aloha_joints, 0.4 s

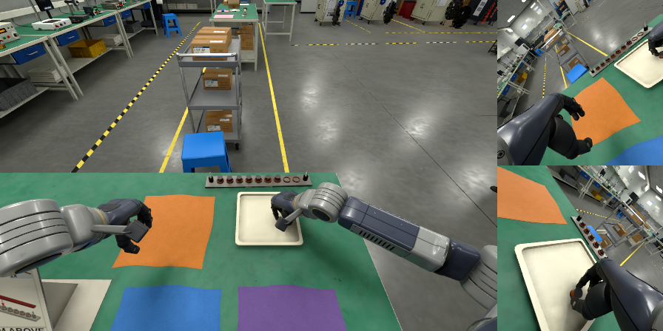R joints 49 63 -97 101 46 -54 26, 494 -98 23, 0 0 -100, 84 54 0, 7, tips 15 30 124, 16 60 125, 6 44 68, -10 40 60, -21 39 54. L joints 86 96 -86 140 64 -67 61, 357 241 173, 0 0 -100, -100 0 0, 42, tips 15 -18 125, 23 -75 125, 6 -75 125, -10 -40 66, -21 -39 60. Torso joints 524. Base. Head 0 43. Camera 116 1 611, 73 0 -68, 0 -100 0
[1.501, 1.675, -1.510, 2.442, 1.123, -1.175, 1.073, 0.43, 0.015, -0.018, 0.125, 0.023, -0.075, 0.125, 0.006, -0.075, 0.125, -0.010, -0.040, 0.066, -0.021, -0.039, 0.060, 0.856, 1.092, -1.697, 1.758, 0.804, -0.949, 0.459, 0.07, 0.015, 0.030, 0.124, 0.016, 0.060, 0.125, 0.006, 0.044, 0.068, -0.010, 0.040, 0.060, -0.021, 0.039, 0.054, 0.524, 0.000, 0.000, 0.000, 0.000, 0.749]

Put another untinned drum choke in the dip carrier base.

[1.501, 1.674, -1.512, 2.442, 1.121, -1.175, 1.074, 0.43, 0.015, -0.018, 0.125, 0.024, -0.075, 0.125, 0.006, -0.075, 0.125, -0.010, -0.040, 0.066, -0.021, -0.039, 0.060, 0.848, 1.144, -1.664, 1.785, 0.854, -0.982, 0.470, 0.00, 0.016, 0.039, 0.122, 0.017, 0.052, 0.123, 0.006, 0.044, 0.064, -0.010, 0.041, 0.056, -0.021, 0.040, 0.052, 0.525, 0.000, 0.000, 0.000, 0.002, 0.750]
